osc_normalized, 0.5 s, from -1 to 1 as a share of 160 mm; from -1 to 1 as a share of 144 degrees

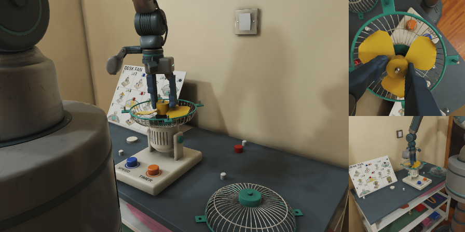R 446 252 215, 1 -1 -100, -63 77 -1, 44. Base. Camera 12 -460 464, 54 77 -33, 81 -59 -4

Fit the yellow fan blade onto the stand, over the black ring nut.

[-0.002, 0.014, 0.068, 0.000, 0.000, 0.000, -0.15, 0.000, 0.000, 0.000]
